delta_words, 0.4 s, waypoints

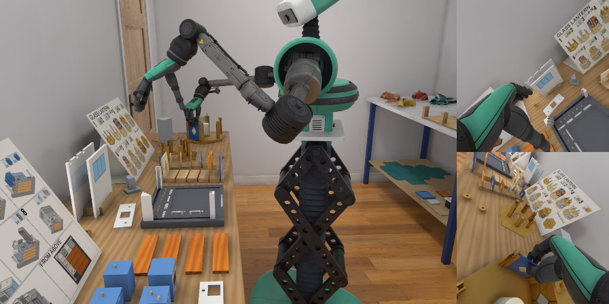R -185 415 1840, -3 100 -4, -62 -5 -79, 0, tips 15 40 124, 24 53 125, 7 54 125, -10 38 58, -22 42 51. L -190 177 1017, 1 100 -1, 100 -1 -9, 96, tips 15 12 123, 21 -106 124, 4 -106 125, -13 -107 122, -28 -104 102. Base. Camera 513, -1 30 96, 100 2 0

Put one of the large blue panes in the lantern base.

R right 1 tipaway 0 open 6t500497500i500503500m500503500r500500500l500500500 L right 0 B500500500
